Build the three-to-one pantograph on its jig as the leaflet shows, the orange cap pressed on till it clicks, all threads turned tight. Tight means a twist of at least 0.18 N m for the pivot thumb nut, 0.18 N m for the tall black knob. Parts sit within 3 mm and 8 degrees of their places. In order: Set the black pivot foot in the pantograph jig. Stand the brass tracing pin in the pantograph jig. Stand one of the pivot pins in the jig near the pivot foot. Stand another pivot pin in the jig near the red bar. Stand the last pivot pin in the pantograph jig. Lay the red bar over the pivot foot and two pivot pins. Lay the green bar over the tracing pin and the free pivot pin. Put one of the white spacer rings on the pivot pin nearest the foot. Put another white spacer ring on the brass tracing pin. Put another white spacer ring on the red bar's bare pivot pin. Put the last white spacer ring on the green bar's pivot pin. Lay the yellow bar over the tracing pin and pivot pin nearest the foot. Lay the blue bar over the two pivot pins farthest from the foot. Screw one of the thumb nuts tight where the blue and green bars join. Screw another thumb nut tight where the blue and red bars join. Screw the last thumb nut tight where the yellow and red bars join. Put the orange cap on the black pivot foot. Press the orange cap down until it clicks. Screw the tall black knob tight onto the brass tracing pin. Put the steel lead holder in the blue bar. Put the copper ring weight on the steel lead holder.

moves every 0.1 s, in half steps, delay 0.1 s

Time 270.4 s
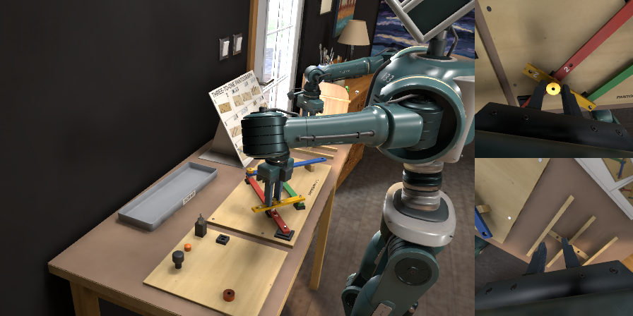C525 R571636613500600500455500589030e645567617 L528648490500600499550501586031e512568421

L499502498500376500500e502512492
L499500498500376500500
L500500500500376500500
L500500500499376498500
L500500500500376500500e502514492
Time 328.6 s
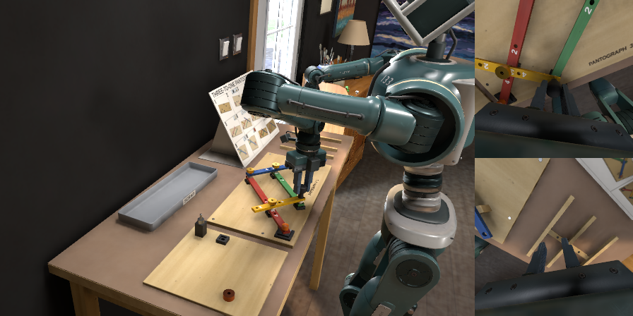C525 R571636613500600500455500589030e645569617 L550644501498600499589502545026e512554447

hold
L501500502500522500500
L501500502500538500500
L501500502500532500500
hold
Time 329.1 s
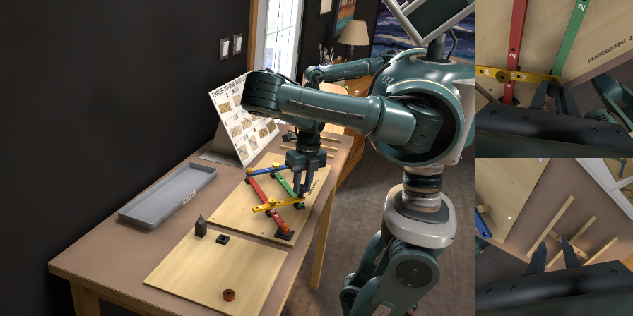C525 R571636613500600500455500589030e645569617 L550644501498600499595502531026e512554447

hold
hold
L501500502501502502512
hold
L501500502500502500500
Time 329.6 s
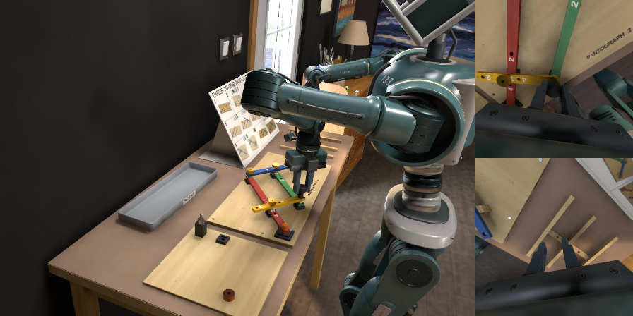C525 R571636613500600500455500589030e645569617 L550644501498600499596502528035e512554447

hold
L499488498
L495468496498498501500
L479450482498492501493
L453442459500484500500
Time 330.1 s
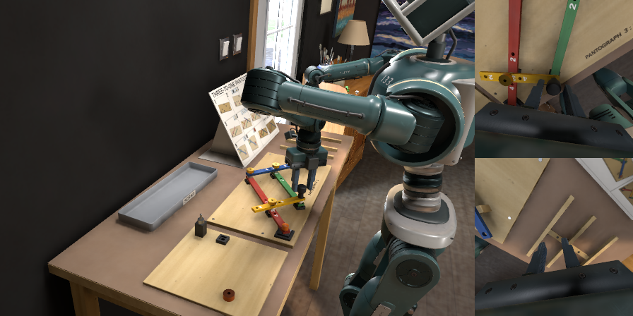C525 R571636613500600500455500589030e645569617 L549640500498600499596503529038e512550444

R500500500 L429446436500474500500e506460385
L415458421500464500500e516470374
L409468415500456500500e525486374
L406476415500452500500e531500377
L405482413499450498500e536510388
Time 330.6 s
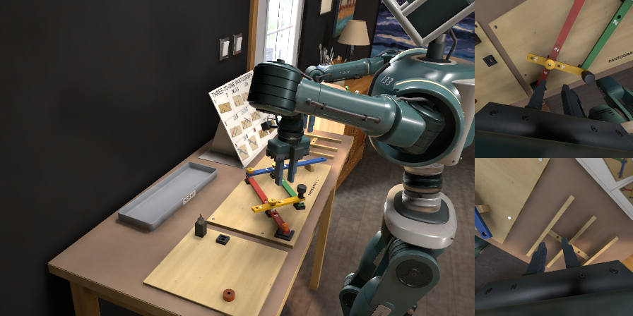C525 R571636613500600500455500589030e645569617 L529628482499600499583502556031e517545411

L404486414499450498500e538512403
L403488412498450501500e539514416
L403492412498450501500e536526430
L403496412498450501500e533534439
L403500412498450501500e528526454
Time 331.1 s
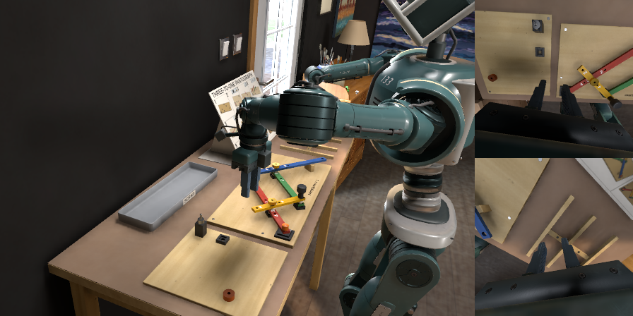C525 R571636613500600500455500589030e645569617 L504625459500600498549501587031e527550389

L404504411498450501500
L404506414498450501500
L405514416500452500500
L406522417500454500500
L419532428498462501500e489508512
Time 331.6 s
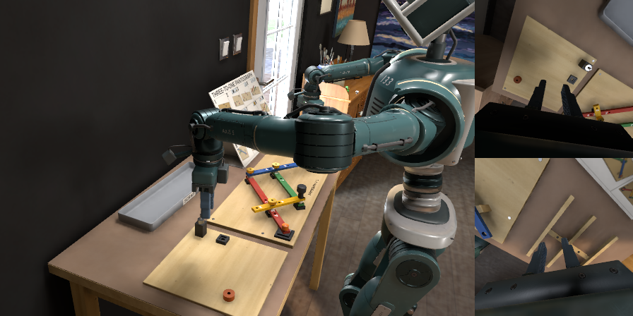C525 R571636613500600500455500589030e645569617 L479627436501600499506501600031e530555385

L438542447499474503500e485506517
L461546468499486503500
L482542486
L494528499
L499512503
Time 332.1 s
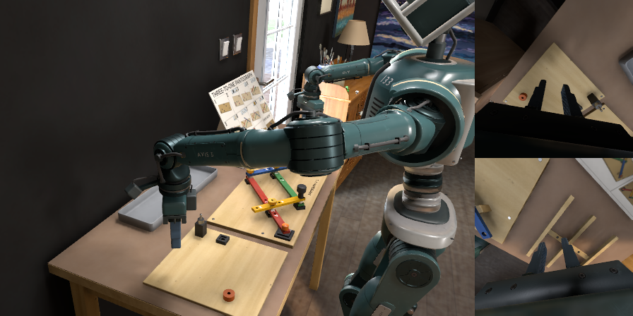C525 R571636613500600500455500589030e645569617 L468637426501600498489502599031e527558388

hold
L500500500
hold
B500499500
B501494500
B501487500
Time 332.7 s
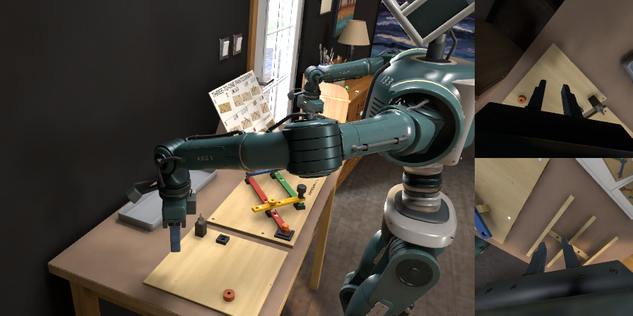C525 R571636614500600500455500589030e645569618 L468638427501600498489502599031e527558389

B502480499
B503475499
B504471499
B504467499
B504465499
